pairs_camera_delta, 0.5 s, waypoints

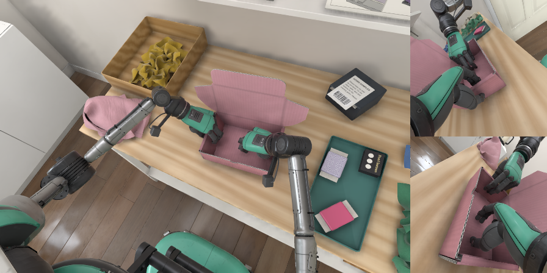R 163 52 802, 24 30 92, -84 -40 36, 44, tips 14 17 124, 23 77 125, 6 76 125, -10 40 64, -21 39 57. L 14 5 831, 28 45 85, -89 -21 40, 15, tips 16 -35 123, 23 -66 125, 6 -66 125, -10 -43 58, -22 -41 53. Base. Camera 776, -19 -44 -88

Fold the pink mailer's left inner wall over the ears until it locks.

R: position x=+4 y=+7 z=+11 rotation rx=-0.5 ry=-0.1 rz=+0.1 grip=-5 thumb thumb_x=+1 thumb_y=+3 thumb_z=+1 index index_x=+0 index_y=-2 index_z=+0 middle middle_x=+0 middle_y=+0 middle_z=+0 ring ring_x=+0 ring_y=+1 ring_z=-3 little little_x=+0 little_y=+1 little_z=-2 | L: position x=-3 y=-5 z=-3 rotation rx=-2.8 ry=+5.5 rz=-2.8 grip=-15 thumb thumb_x=+3 thumb_y=-30 thumb_z=-13 index index_x=-2 index_y=+16 index_z=-5 middle middle_x=-1 middle_y=+18 middle_z=-8 ring ring_x=+0 ring_y=+1 ring_z=+0 little little_x=+0 little_y=+0 little_z=+0 | base forward=+0 left=+0 turn_left=+0.0
